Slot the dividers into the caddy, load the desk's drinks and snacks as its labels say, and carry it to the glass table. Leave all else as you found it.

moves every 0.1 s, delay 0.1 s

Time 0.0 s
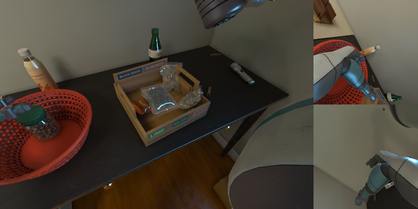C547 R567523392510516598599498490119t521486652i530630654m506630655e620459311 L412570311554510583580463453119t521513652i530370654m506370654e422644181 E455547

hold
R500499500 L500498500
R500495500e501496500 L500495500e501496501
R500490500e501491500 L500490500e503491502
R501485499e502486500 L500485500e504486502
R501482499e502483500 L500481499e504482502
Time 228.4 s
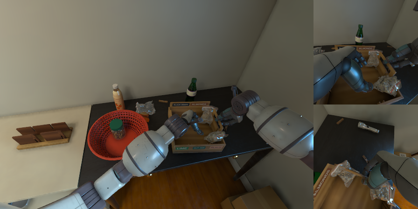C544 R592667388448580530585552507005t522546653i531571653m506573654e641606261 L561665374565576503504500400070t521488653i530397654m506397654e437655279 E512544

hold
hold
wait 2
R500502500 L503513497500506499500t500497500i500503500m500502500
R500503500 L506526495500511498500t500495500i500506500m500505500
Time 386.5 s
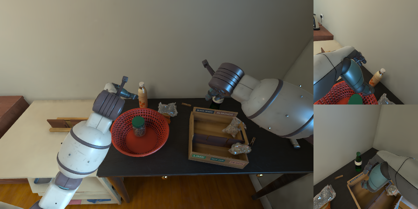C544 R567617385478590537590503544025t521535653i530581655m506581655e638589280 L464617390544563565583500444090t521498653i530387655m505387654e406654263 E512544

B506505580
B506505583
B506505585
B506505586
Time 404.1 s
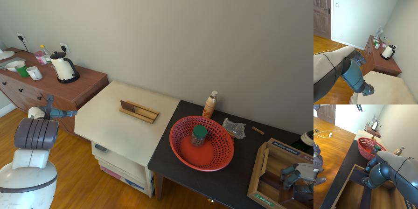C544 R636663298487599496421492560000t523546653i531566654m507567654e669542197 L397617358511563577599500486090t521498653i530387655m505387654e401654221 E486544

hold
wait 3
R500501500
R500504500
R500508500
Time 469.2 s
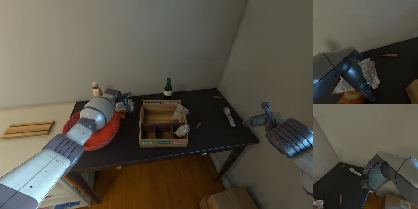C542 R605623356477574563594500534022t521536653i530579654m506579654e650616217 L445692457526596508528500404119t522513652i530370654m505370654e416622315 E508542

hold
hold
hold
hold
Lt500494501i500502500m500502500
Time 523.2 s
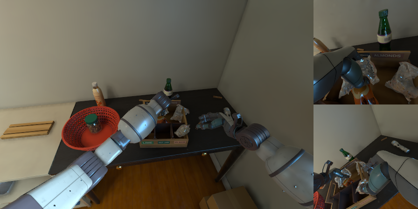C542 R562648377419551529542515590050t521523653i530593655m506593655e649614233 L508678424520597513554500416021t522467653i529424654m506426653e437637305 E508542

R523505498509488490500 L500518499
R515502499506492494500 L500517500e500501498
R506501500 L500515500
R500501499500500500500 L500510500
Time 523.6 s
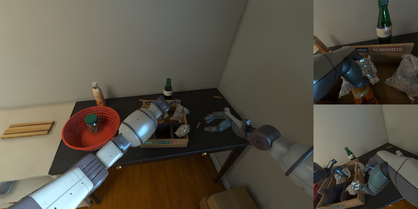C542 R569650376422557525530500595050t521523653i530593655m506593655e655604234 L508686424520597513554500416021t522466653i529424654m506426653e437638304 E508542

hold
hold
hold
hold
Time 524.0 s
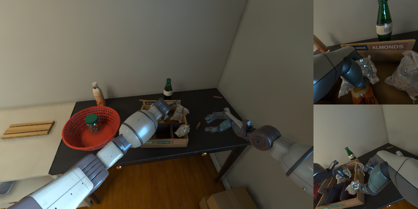C542 R570650376422557525530500595050t521523653i530593655m506593655e655605234 L508687424520597513554500416021t522466653i529424654m506426653e438638304 E508542

hold
hold
hold
hold
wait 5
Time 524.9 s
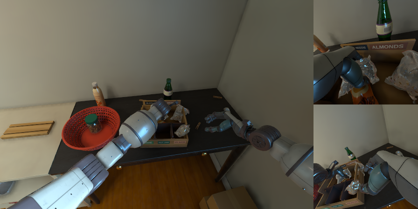C542 R570650376422557525530500595050t521523653i530593655m506593655e655605234 L508687424520597513554500416020t522466653i529424654m506426653e438639304 E508542

hold
hold
hold
hold
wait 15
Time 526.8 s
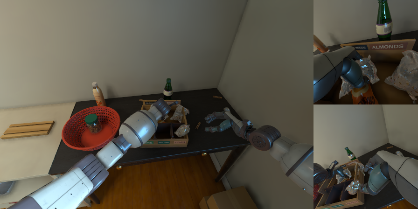C542 R570650376422557525530500595050t521523653i530593655m506593655e655605234 L508687424520597513554500416020t521466653i529424654m506426654e438638304 E508542

hold
hold
hold
hold
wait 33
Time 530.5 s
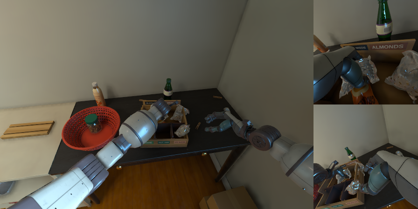C542 R570650376422557525530500595050t521523653i530593655m506593655e655605234 L508687424520597513554500416020t521465653i529424654m506425654e438639304 E508542

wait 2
Lt501495499i500501500m500495501
Lt500516502i500479503m500476503
Lt500533501i500466501m500461501
Lt500535500i500465499m500469500
Lt500527497i500471496m500480498
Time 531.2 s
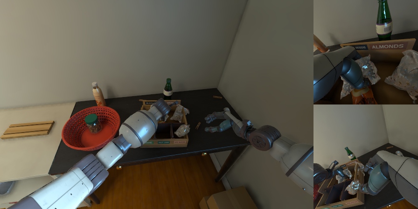C542 R570650376422557525530500595050t521523653i530593655m506593655e655605234 L508687424520597513554500416071t521488655i529397656m506395656e438638304 E508542

Lt500511498i500488498
Li500498499
Li500503501
hold
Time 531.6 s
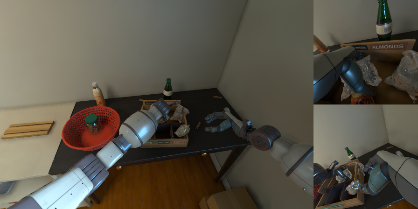C542 R570650376422557525530500595050t521523653i530593655m506593655e655605234 L508687424520597513554500416102t522504653i530380654m505382654e438638304 E508542

Lt499500501
Lt499499501
hold
hold
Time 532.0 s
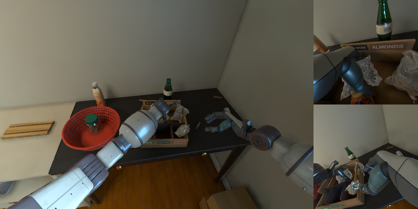C542 R570650376422557525530500595050t521523653i530593655m506593655e655605234 L508687424520597513554500416101t521504653i529381655m505382654e438638304 E508542

Lt500499500
Lt500499500
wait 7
L500495500
L500489500
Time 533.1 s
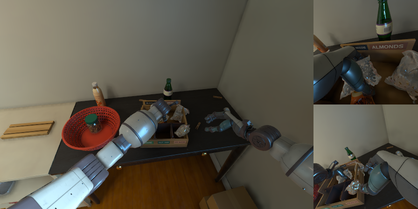C542 R570650376422557525530500595050t521523653i530593655m506593655e655605234 L508687424520597513554500416100t521502654i529381655m505382654e438638304 E508542

L500484500
L500483500
L500481500
L500477500
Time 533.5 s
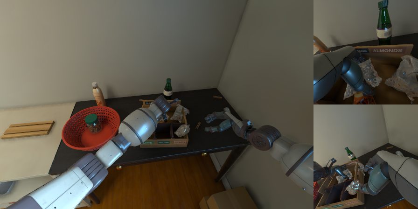C542 R570650376422557525530500595050t521523653i530593655m506593655e655605234 L508681424520597513554500416100t521502654i529381655m505382654e437638305 E508542

L500467500e495492508
L500456501e494489512
L499448501e495487513
L498449499500500499500e496489511
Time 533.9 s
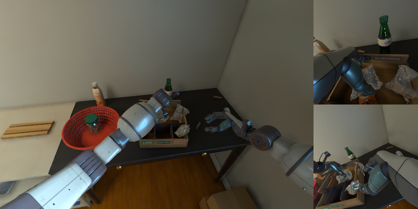C542 R570650376422557525530500595050t521523653i530593655m506593655e655605234 L508666424520597513554500416100t521502654i529382655m505382654e435634309 E508542

L490452498503500495500e486495502
L479460496506500490500e473504490
L469474494509500486500e463513478
L465484493510500484500e460517469
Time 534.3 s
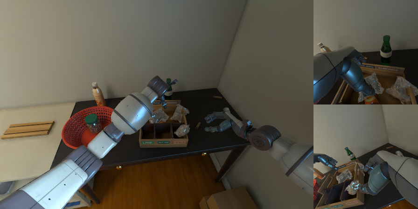C542 R569650376422557525530500595050t521523653i530593655m506593655e654605234 L503648423529594519554500416100t521502654i530382655m505382654e425635306 E508542

L461492492510500483500e458518463
L458493492511500483500e457516459
L451495491510499485500e455512458
L446496490508499487500e454507458
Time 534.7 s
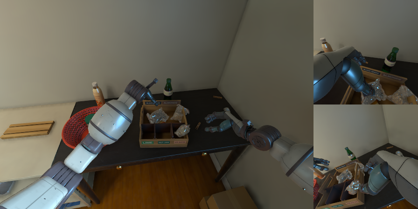C542 R570650376422557525530500595050t521523653i530593655m506593655e655605234 L485643420551579533554500416100t521502654i530382655m505382654e408641290 E508542

L443497490506500490500e454501462
L443499490504500493500e456497466
L443500490503500496500e458492471
L444500490e459488474
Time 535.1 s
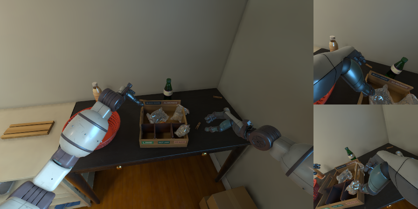C542 R570650376422557525530500595050t521523653i530593655m506593655e655605234 L465641416559571538554500416100t521502654i530382655m505382654e390640276 E508542

L444500490e460485476
L445500490500499500500e462482477
L445500490499499501500
L445498491498499503500
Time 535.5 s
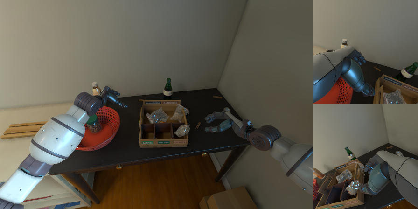C542 R570650376422557525530500595050t521523653i530593655m506593655e655605234 L442641412559571539555500416100t521502654i530382655m505382654e374633267 E508542

R500501500 L445500491496500506500
L447499492494500509500
L452497493492500512500e468465500
L457498493489500515500
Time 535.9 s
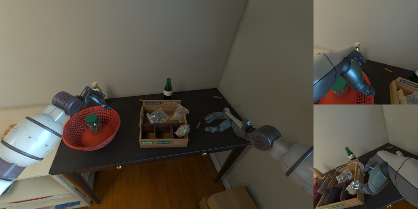C542 R570650377422557525530500595050t521523653i530593655m506593655e655605234 L420641409552578534555500416100t521502654i530382655m505382654e360621263 E508542

L464498495489500517500
L471498497489500517500
L475500497489500517500
L477503497489500516500
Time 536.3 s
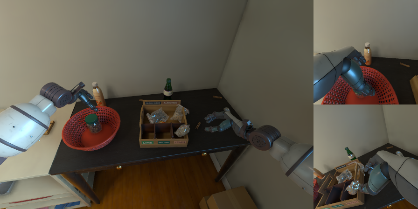C542 R570650377422557525530500595050t521523653i530593655m506593655e655605234 L405641406532592522555500416100t521502654i530382655m505382654e354610268 E508542

L481514498491500513500
L487527499494500509500
L494524499497500505500
L498511500
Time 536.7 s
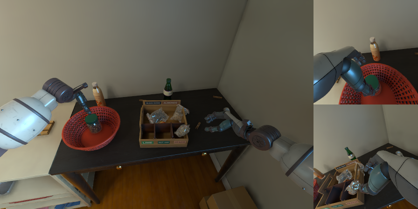C542 R570650377422557525530500595050t521523653i530593655m506593655e655605234 L397649405517598511555500416100t521502654i530382655m505382654e355609271 E508542

hold
hold
hold
hold
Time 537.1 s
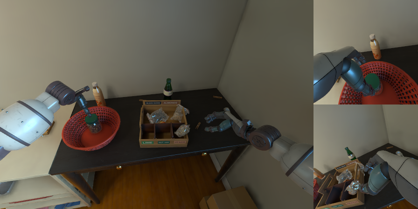C542 R570650377422557525530500595050t521523653i530593655m506593655e655605234 L396650405516598511555500416100t521502654i530382655m505382654e355609271 E508542

L500516500
L500531500
L501537500
L500530500e505509497
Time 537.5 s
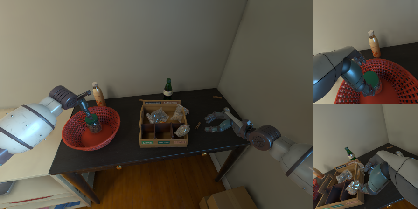C542 R570650376422557525530500595050t521523653i530593655m506593655e655605234 L397659405516598511555500416100t521502654i530382655m505382654e357613270 E508542

L500527500e504507498
L499525500500499500500
L500516499
L500505500500500500500
